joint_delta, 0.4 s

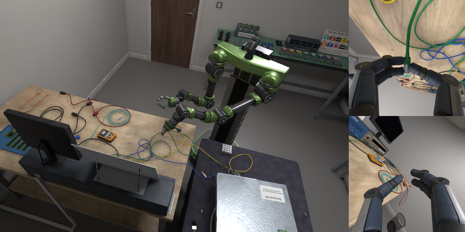R joints 23 -9 138 15 -61 22, 545 -413 1021, 83 -51 22, -44 -37 82, 17, tips 0 -18 145, 12 16 147, -12 16 147. L joints -28 62 57 -4 -80 -126, 728 -194 1009, -3 -50 -86, 96 23 -17, 7, tips 0 12 128, 12 -13 130, -12 -11 130. Torso joints 479. Base. Camera 1472 408 2107, -58 -41 -70, -64 76 8

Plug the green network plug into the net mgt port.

R325561432109507407501t500499500i500500500m500500499 L559529488632424667493t500489494i500510495m500508496 B500500500
